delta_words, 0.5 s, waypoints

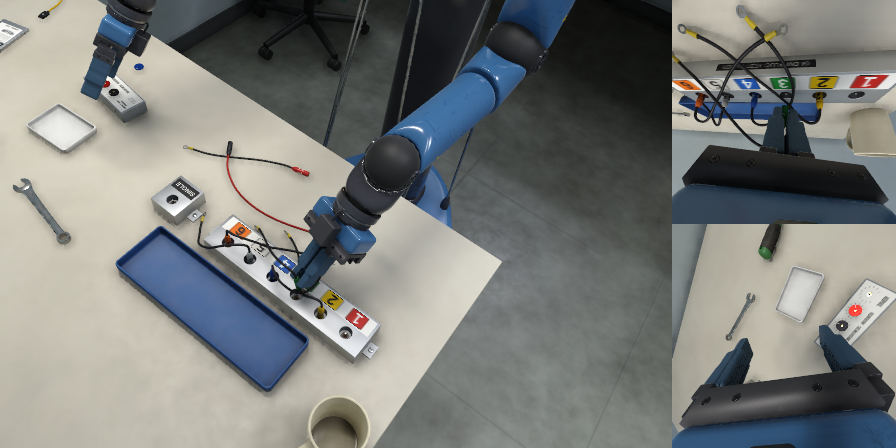R -364 649 730, -48 82 -33, -5 35 94, 94. L 12 703 381, -50 78 -39, 58 -3 -81, 8. Camera 779, 7 82 56, 100 -9 0

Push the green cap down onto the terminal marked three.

R right 0 L left 3 down 13 near 4 tipaway 1 ccw 1 tipleft 2 close 8
